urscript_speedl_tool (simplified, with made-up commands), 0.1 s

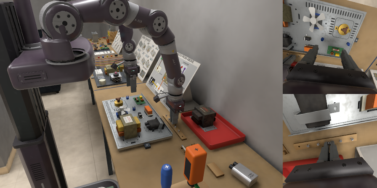R 145 563 819, 1 100 0, -32 0 95, 8. L -66 445 972, 0 100 0, -32 0 95, 75. Base. Camera 568, -1 45 89, 100 3 0

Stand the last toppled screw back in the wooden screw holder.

right: speedl(in_tool([0.000, 0.000, 0.000, 0.00, 0.00, 0.00]), a=5)
right: rq_move(203)
left: speedl(in_tool([0.000, 0.000, 0.000, 0.00, 0.00, 0.00]), a=5)
left: rq_move(52)
set_base([0.000, 0.000, 0.00])
